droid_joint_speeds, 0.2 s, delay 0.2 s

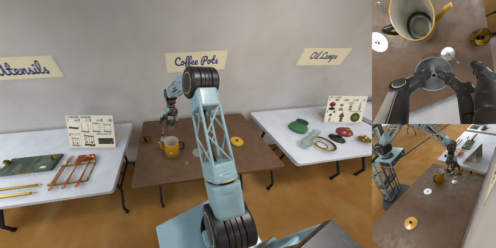R joints 12 43 11 83 -6 53 -46, 837 -48 220, 4 5 -100, 70 72 6, 9, tips 0 -18 176, 30 95 177, 0 15 178, -30 95 177. Torso joints 509. Camera 18 169 910, 70 -31 -64, -40 -92 0

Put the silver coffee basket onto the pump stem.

[-0.17, 0.21, -0.01, -0.35, -0.02, 0.13, 0.13, 1.00, 0.000, 0.000, 0.000, 0.000, 0.000, 0.000, 0.000, 0.000, 0.000, 0.000, 0.000, 0.000, 0.000]
